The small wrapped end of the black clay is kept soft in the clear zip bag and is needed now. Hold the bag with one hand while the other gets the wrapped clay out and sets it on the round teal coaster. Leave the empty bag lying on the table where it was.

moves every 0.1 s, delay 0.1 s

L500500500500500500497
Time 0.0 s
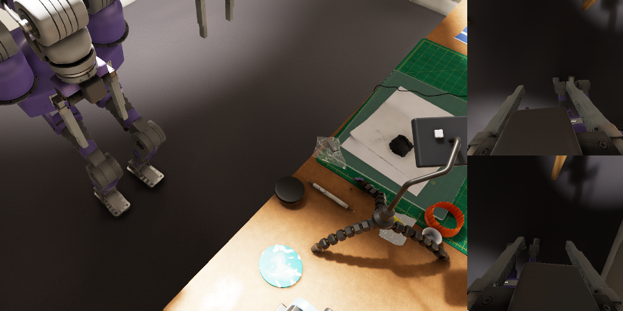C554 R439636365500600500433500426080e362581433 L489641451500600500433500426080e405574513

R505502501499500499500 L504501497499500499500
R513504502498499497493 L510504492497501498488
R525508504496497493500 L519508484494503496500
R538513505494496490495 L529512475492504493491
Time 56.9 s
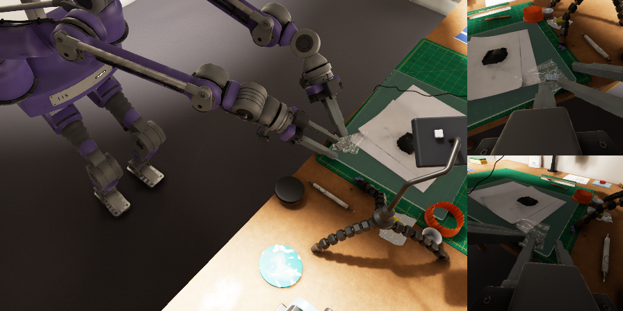C554 R563685391587545480478500403037e411634432 L569686402541564435416500446000e456614488

R502494501500496500500
R504493502500492500500
R505494502500491499500
R505496501500492499500
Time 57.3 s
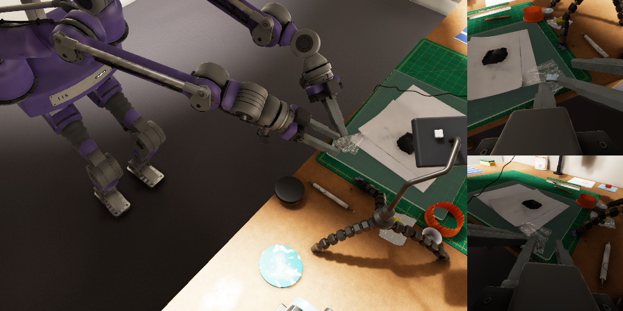C554 R563682392588545487485500401037e411634431 L569686402541564435416500446000e456614488

R503498501500495499500
hold
R501501500
hold
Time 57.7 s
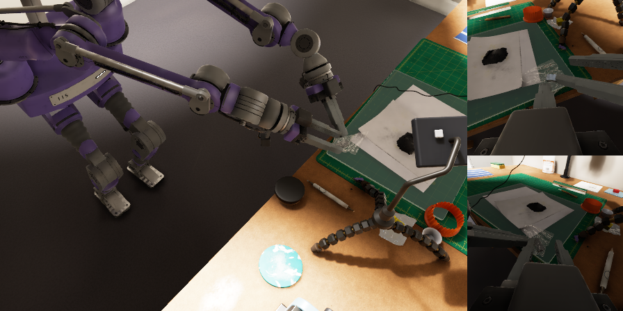C554 R564680392590544492491500400037e411636430 L569686402541564435416500446000e456614488

R501501500500499500500
R502502500500498499500
R503503501500498497497
R503504502500496496500
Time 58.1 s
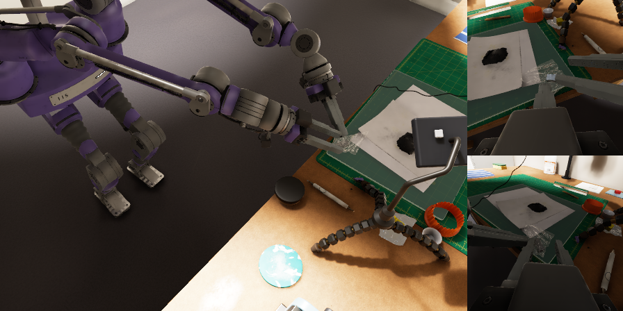C554 R565681392590543494493500400037e411637429 L569686402541564435416500446000e456614488

R504505503500495495500
R503506502500495496500
R502506501500497497497
R502507500
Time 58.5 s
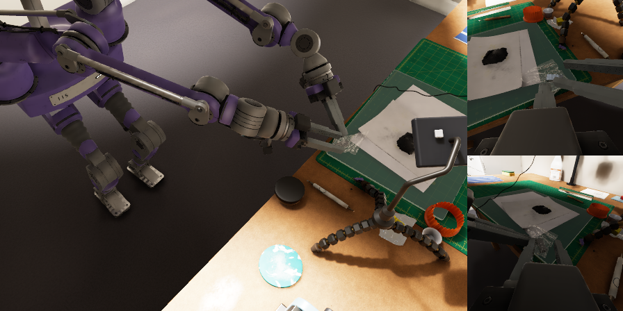C554 R566683393593537500500500400031e411640428 L569686402541564435416500446000e456614488

R502507501500499500497
R501505501
R501503501500500500497
R501502502
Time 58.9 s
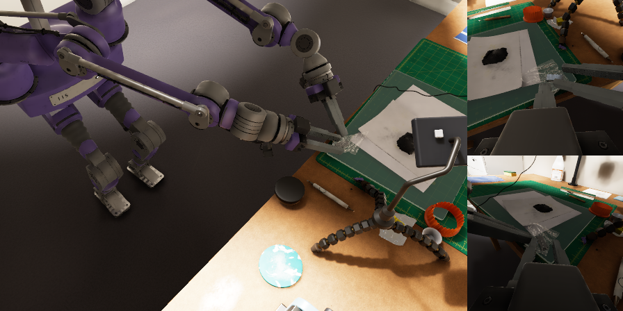C554 R566685394593536501501500400025e412641428 L569686402541564435416500446000e456614488

R501502503500500500497
hold
R501501501500501501497
R500501499500505502500
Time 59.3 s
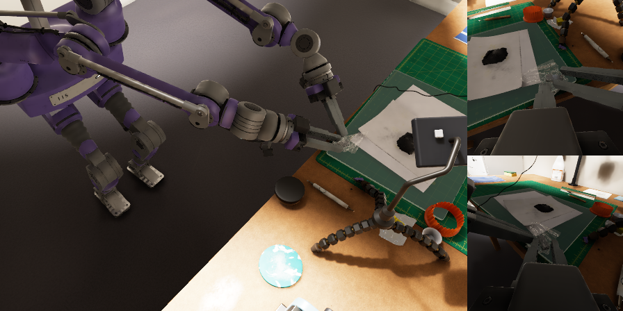C554 R566685395593536500500500400022e412641428 L569686402541564435416500446000e456614488

R500502497500509503497
R500502495501512504500
R499501493501513505500
R499501493500512504500
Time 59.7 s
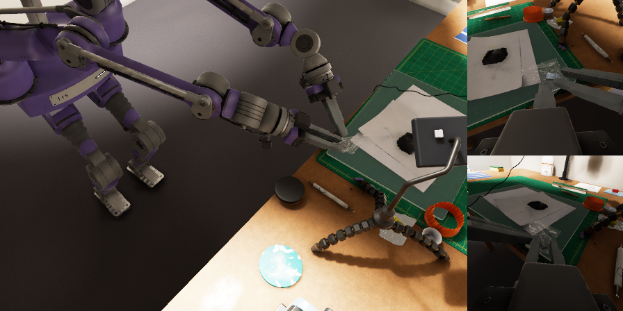C554 R565685394591540488487501401018e412638431 L569686402541564435416500446000e456614488

R499501494500510503500
R500501496500507502500
R500501497500503501503
hold
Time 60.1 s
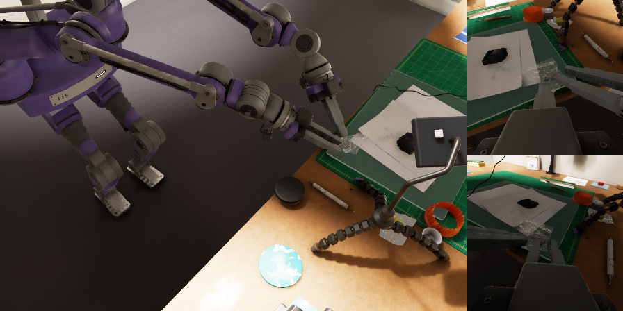C554 R565685392587544477475500403017e412636433 L569686402541564435416500446000e456614488

hold
hold
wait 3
R502502499
hold
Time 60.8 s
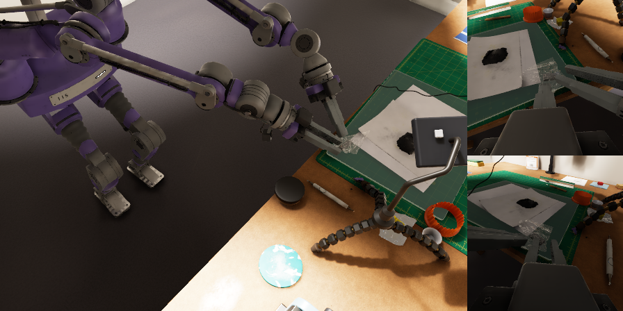C554 R565685392587544477475500403020e412636433 L569686402541564435416500446000e456614488

hold
hold
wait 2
R500499500
R499496500500500501500
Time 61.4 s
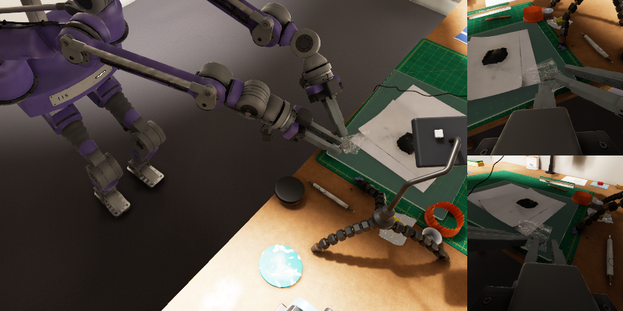C554 R565685392587544477475500403020e413637433 L569686402541564435416500446000e456614488

R498491500500500502503
R497488500501500503507
R495486499
R494485498501500502503
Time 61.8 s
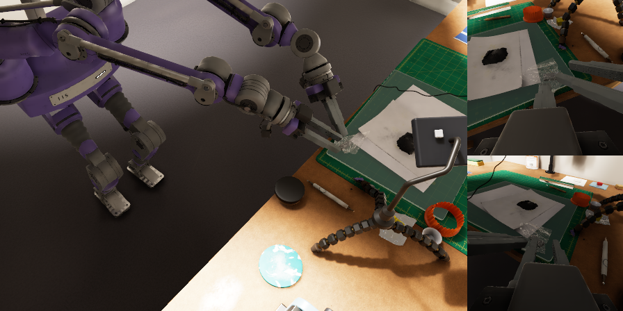C554 R564681392586546478475500403027e412634433 L569686402541564435416500446000e456614488

R495488498500500502500
R497491499500500502500
hold
R500499500
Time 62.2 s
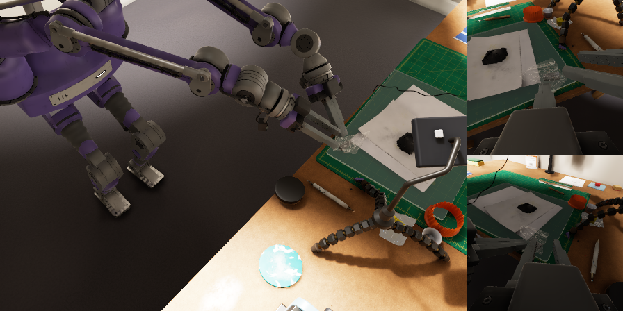C554 R561676391585548478475500403030e410629433 L569686402541564435416500446000e456614488

hold
hold
R502504500500500499500
R504506500499500497500
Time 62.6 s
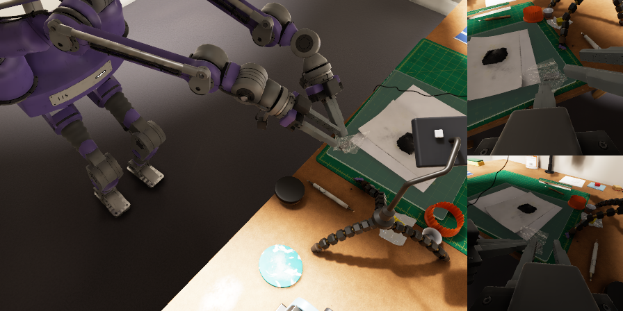C554 R561675391585549478475500403030e410628433 L569686402541564435416500446000e456614488

R505508500499500496500
R506510501499499495500
R506511502499499494500
R505511501498499494500
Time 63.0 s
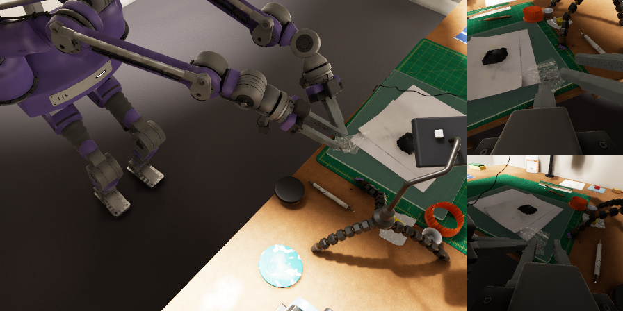C554 R563678392587543478475500403030e410630433 L569686402541564435416500446000e456614488

R505510501499500495500
R505510500499500497500
R504510501
R504509500
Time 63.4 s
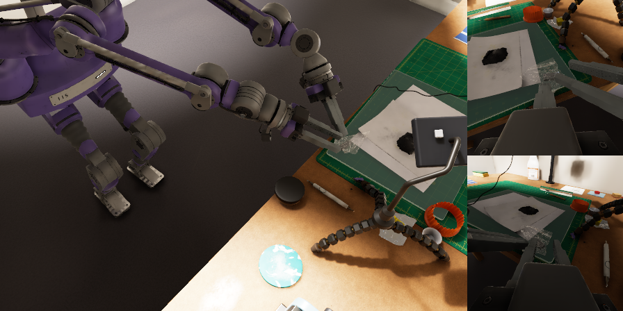C554 R565682392590536477476500403030e411633433 L569686402541564435416500446000e456614488

R504508500
R505506499
R505503499
R506502498
